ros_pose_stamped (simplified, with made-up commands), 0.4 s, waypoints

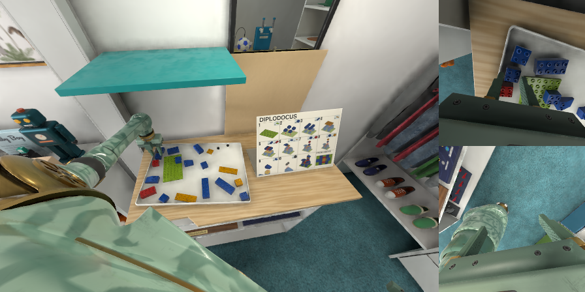R 246 -329 -4, 0 0 -100, 0 -100 0, 110. L 373 592 44, 1 -1 -100, 58 -81 1, 34. Base. Head 31 47. Camera 111 41 646, 58 35 -73, 51 -86 0
right_pose: {position: {x: 0.2464, y: -0.3290, z: -0.0044}, orientation: {x: -1.000, y: 0.000, z: 0.000, w: 0.000}}
right_gripper: {position: 0.1100}
left_pose: {position: {x: 0.3729, y: 0.5922, z: 0.0445}, orientation: {x: 0.952, y: 0.307, z: 0.003, w: 0.005}}
left_gripper: {position: 0.0342}
base: {forward: 0.0000, left: 0.0000, turn_left: 0.000}
head: {pan: 0.540, tilt: 0.821}

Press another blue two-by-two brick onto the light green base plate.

right_pose: {position: {x: 0.2464, y: -0.3291, z: -0.0043}, orientation: {x: -1.000, y: 0.000, z: 0.000, w: 0.000}}
left_pose: {position: {x: 0.3744, y: 0.5917, z: 0.0367}, orientation: {x: 0.951, y: 0.308, z: 0.004, w: 0.005}}
base: {forward: 0.0000, left: -0.0001, turn_left: 0.000}
head: {pan: 0.538, tilt: 0.821}
